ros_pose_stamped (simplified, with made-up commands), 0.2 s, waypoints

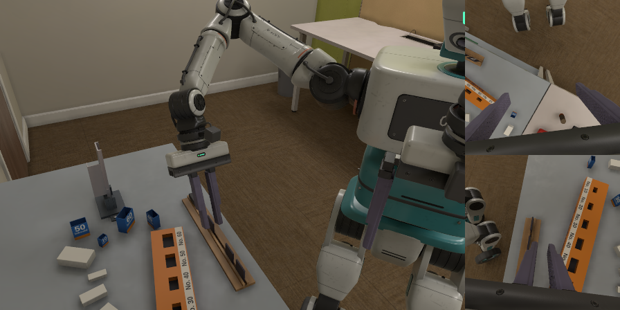R 330 -400 880, 26 36 -90, 81 -59 0, 20. L 440 -18 1079, 0 0 -100, 0 100 0, 128. Base. Camera 839 -104 1438, -75 -37 -55, -45 89 2
right_pose: {position: {x: 0.3302, y: -0.4000, z: 0.8798}, orientation: {x: -0.869, y: -0.439, z: -0.203, w: 0.104}}
right_gripper: {position: 0.0197}
left_pose: {position: {x: 0.4404, y: -0.0182, z: 1.0791}, orientation: {x: 0.001, y: -1.000, z: 0.000, w: 0.000}}
left_gripper: {position: 0.1280}
base: {forward: 0.0000, left: 0.0000, turn_left: 0.000}

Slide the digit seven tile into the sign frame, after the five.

right_pose: {position: {x: 0.3328, y: -0.3613, z: 0.8520}, orientation: {x: -0.852, y: -0.431, z: -0.266, w: 0.134}}
left_pose: {position: {x: 0.4405, y: -0.0184, z: 1.0790}, orientation: {x: 0.001, y: -1.000, z: 0.000, w: 0.000}}
base: {forward: -0.0002, left: 0.0000, turn_left: 0.000}
